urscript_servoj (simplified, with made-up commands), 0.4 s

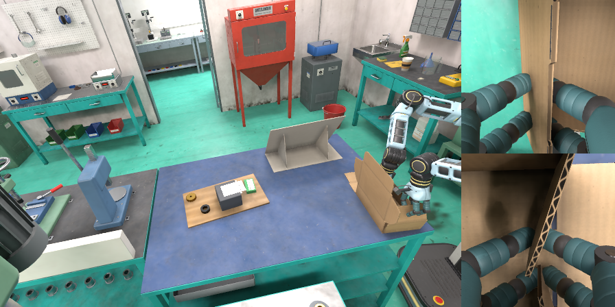R joints 107 31 -123 101 -89 60 -25, 503 -122 19, 18 0 -98, 5 -100 1, 0, tips 19 -9 128, 19 5 127, -19 10 128, -19 -4 126. L joints 117 17 -119 92 -67 79 -22, 466 78 108, -1 15 -99, 6 -99 -15, 0, tips 18 2 130, 19 -11 129, -19 -11 129, -19 2 130. Torso joints 672. Base. Camera 1070 717 936, 9 -81 -58, -99 -2 -13
right: servoj([1.8749, 0.5423, -2.1394, 1.7576, -1.5603, 1.0546, -0.4343])
right: rq_move(255)
right: set_thumb([0.019, -0.009, 0.128])
right: set_index([0.019, 0.005, 0.127])
right: set_middle([-0.019, 0.010, 0.128])
right: set_ring([-0.019, -0.004, 0.126])
left: servoj([2.0494, 0.3038, -2.0698, 1.6106, -1.1652, 1.3867, -0.3873])
left: rq_move(255)
left: set_thumb([0.018, 0.002, 0.130])
left: set_index([0.019, -0.011, 0.129])
left: set_middle([-0.019, -0.011, 0.129])
left: set_ring([-0.019, 0.002, 0.130])
set_torso([0.672])
set_base([0.000, 0.000, 0.0000])

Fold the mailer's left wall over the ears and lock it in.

right: servoj([1.8529, 0.5384, -2.1509, 1.7503, -1.5738, 1.0322, -0.4227])
right: set_thumb([0.018, 0.001, 0.124])
right: set_index([0.019, -0.008, 0.121])
right: set_middle([-0.019, -0.007, 0.121])
right: set_ring([-0.019, 0.007, 0.121])
left: servoj([2.0478, 0.3472, -2.0511, 1.6452, -1.1648, 1.3431, -0.3868])
left: set_thumb([0.018, 0.000, 0.129])
left: set_index([0.019, -0.008, 0.128])
left: set_middle([-0.019, -0.007, 0.128])
left: set_ring([-0.019, -0.001, 0.128])
set_torso([0.670])
set_base([0.000, 0.000, -0.0001])
